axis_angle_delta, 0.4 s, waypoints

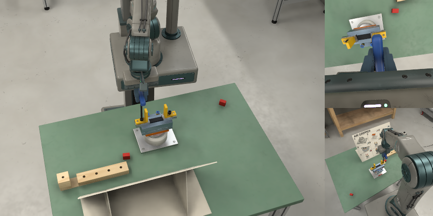R 435 -67 254, -1 1 -100, 4 -100 -1, 17. Base. Camera 1357 -195 1292, -63 14 -76, 19 98 3

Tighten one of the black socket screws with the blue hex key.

position: 0.0 0.0 0.5; rotation: 0.01 -0.01 1.00 40.3; gripper: 0.0
